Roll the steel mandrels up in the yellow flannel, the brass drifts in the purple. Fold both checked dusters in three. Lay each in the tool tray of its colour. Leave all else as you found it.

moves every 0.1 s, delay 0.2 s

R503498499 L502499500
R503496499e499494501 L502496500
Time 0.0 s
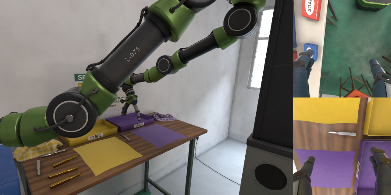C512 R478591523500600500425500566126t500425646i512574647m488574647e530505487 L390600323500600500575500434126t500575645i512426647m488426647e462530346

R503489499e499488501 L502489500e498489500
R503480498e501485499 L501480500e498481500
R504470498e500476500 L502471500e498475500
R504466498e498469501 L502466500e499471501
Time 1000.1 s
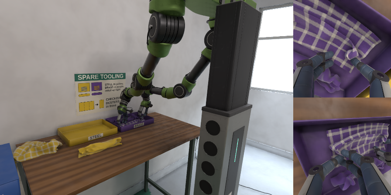C512 R493615593471592474430461440000t500495645i512506646m488498645e564547542 L457620567497600509458507409038t500528645i512473647m488473646e495531502

L500499493t500495500i500505500m500504500
L500499493i500505500m500504500
L499499494t500495500i500505500m500504500
L499499494t500495500i500505500m500504500
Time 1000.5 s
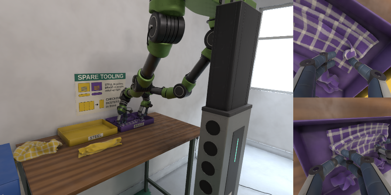C512 R493615593471592474430461440000t500495645i512506646m488498645e564547542 L457620565498599510458508409025t500521645i512480647m488479646e495533500

L499499494501500499500t500495500i500505500m500504500
L500499494t500495500i500505500m500504500
L500500494t500495500i500505500m500504500
L500499494t500495500i500505500m500504500
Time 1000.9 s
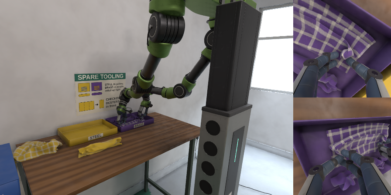C512 R493615593471592474430461440000t500495645i512506646m488498645e564547542 L456620564498599510459509409015t500516645i512485647m488483646e495535497

L500499494t500495500i500505500m500504500
L500499494t500495500i500506500m500504500
L500499494501500499500t500495500i500506499m500504500
L500500495t500495500i500506499m500504500
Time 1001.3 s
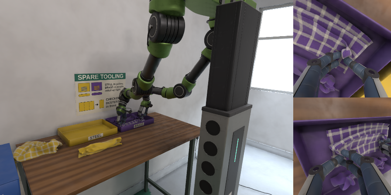C512 R493615593471592474430461440000t500495645i512506646m488498645e564547542 L456620562499599511458509410004t500510645i512491647m488487646e496537495

Lt500495500i500505500m500504500
Lt500495500i500505500m500504500
Lt500495500i500505500m500504500
Lm500504500
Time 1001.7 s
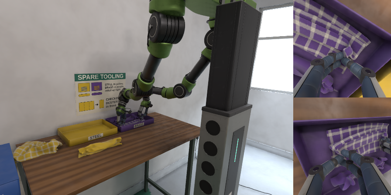C512 R493615593471592474430461440000t500495645i512506646m488498645e564547542 L456620562500599511459510410000t500505646i512496647m488492646e496538494

Lm500505500
Lm500505500
Lm500506500
Lt500492496i500508497m500504498
Lt500482491i500515493m500511494
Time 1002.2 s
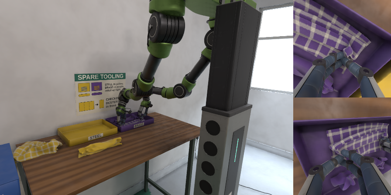C512 R493615593471592474430461440000t500495645i512506646m488498645e564547542 L456620562500599511459510410000t500504647i512496648m488495647e496538494

Lt500475484i500521488m500518489
Lt500474483i500522487m500519489
Lt500476484
hold
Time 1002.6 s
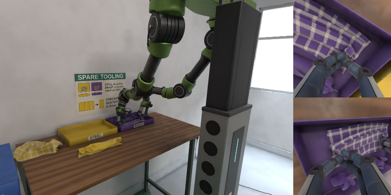C512 R493615593471592474430461440000t500495645i512506646m488498645e564547542 L456620562500599511459510410000t500500644i512500647m488498646e496538494

hold
hold
Li500520489
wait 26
L500499501500499500500t500483488i500515491m500513492
L499498503501498501500t500500497i500499497m500499498
L497498506501496501500t500518501i500484500m500486500
L496498507502495501500i500480500m500482501
L496498507502494501500t500519502i500482501m500484502
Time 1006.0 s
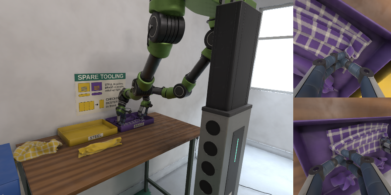C512 R493615593471592474430461440000t500495645i512506646m488498645e564547542 L456620563499599512460510409000t500503643i512496645m488494645e495537495

L497497506503494501500t500511501
L498498503503494502500
L499498500503493502500m500498500
L499498498503493502500
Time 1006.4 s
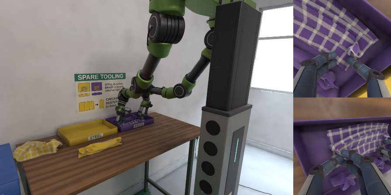C512 R493615593471592474430461440000t500495645i512506646m488498645e564547542 L454619565497599514466512407026t500522645i512479646m488479647e494535497

L499498496503494501500
L498498495503495501500
L498498494503495501500
L499498494
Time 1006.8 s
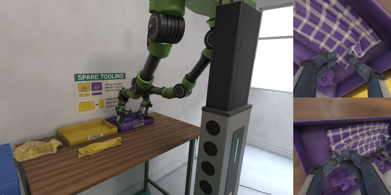C512 R493615593471592474430461440000t500495645i512506646m488498645e564547542 L454619565494598517472515405027t500523645i512478646m488478646e495537495

L499499494501497501500
hold
hold
hold
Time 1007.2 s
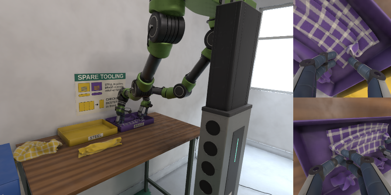C512 R493615593471592474430461440000t500495645i512506646m488498645e564547542 L453619563493598518476516404027t500523645i512478646m488478646e495539493

hold
L502499499500503500500t500498500m500501500
L503499498499506500500t500494498i500503499m500504499
L504499497497511500500t500498500i500501500m500501500
L504498496496515500500t500495498i500504499m500504499
L505498496495517500500t500500501i500499500m500500501
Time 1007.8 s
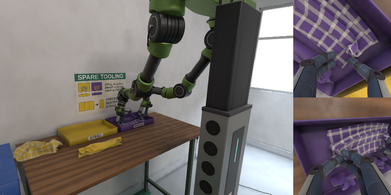C512 R493615593471592474430461440000t500495645i512506646m488498645e564547542 L453619563494598518471515406022t500519644i512480646m488480646e496539493

L506499496495518500500t500502501i500500501
L506499496495517500500
L505499496496515500500
L504498497497511500500
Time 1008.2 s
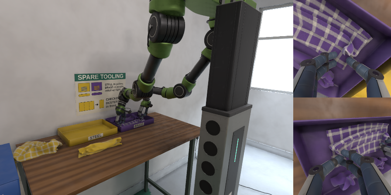C512 R493615593471592474430461440000t500495645i512506646m488498645e564547542 L455619562497599513453510412023t500520645i512480646m488480647e497540492

L503499498497508500500
L502499498498505500500
hold
hold
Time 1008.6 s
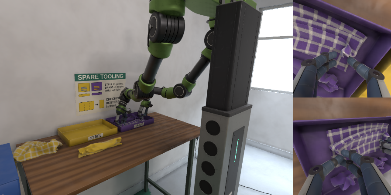C512 R493615593471592474430461440000t500495645i512506646m488498645e564547542 L456619561498599510445507417023t500521645i512480647m488480647e498540492

hold
L501499498501500499500t500496500i500504500m500505500
L502499497t500495500i500505500m500506500
L503500496t500495500i500505500m500506500
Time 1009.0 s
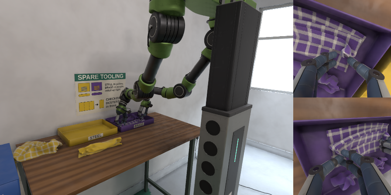C512 R493615593471592474430461440000t500495645i512506646m488498645e564547542 L456619561498599510443507418020t500519646i512482647m488482647e498541492

L503500495501500499500t500495500i500505500m500506500
L503500496t500495500i500505500m500506500
L503499496501500499500t500495500i500505500m500506500
L503500497501500499500t500495500i500505500m500506500
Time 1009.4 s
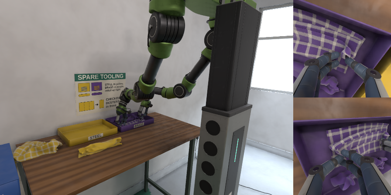C512 R493615593471592474430461440000t500495645i512506646m488498645e564547542 L457619560499599511444509418007t500513646i512488647m488489647e498542490

L503500497501500499500t500495500i500505500m500506499
Lt500495500i500506500m500506499
Lt500495500i500506500m500506500
Lt500495500i500506500m500505500
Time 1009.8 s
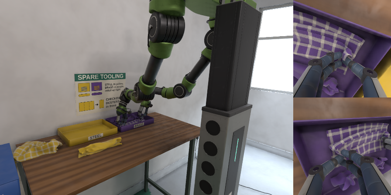C512 R493615593471592474430461440000t500495645i512506646m488498645e564547542 L458619560500599512444510418000t500507646i512493647m488495647e499543489

Lt500497499i500503499m500501499
Lt500488494i500511495m500509496
Lt500478488i500519491m500516492
Lt500473483i500524487m500521488
Lm500518490
